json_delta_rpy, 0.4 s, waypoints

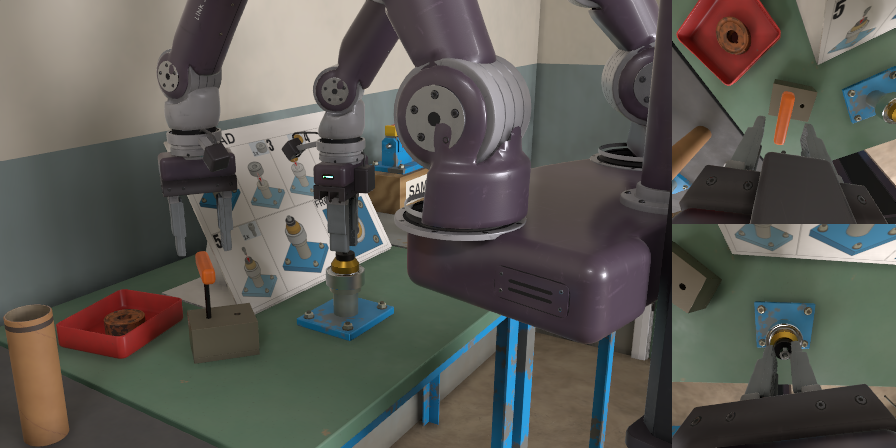R 381 61 128, -1 -1 -100, 43 -90 1, 21. L 435 266 160, 0 -1 -100, -41 -91 1, 50. Base. Camera -374 733 456, 72 -63 -29, -66 -75 -2

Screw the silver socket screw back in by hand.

{"right": {"position": {"x": -0.5, "y": -1.1, "z": -0.4}, "rotation": {"roll": 0.4, "pitch": 0.0, "yaw": -10.2}, "grip": 0.07}, "left": {"position": {"x": 0.1, "y": -0.3, "z": 0.0}}, "base": {"forward": 0.1, "left": 0.0, "turn_left": 0.0}}
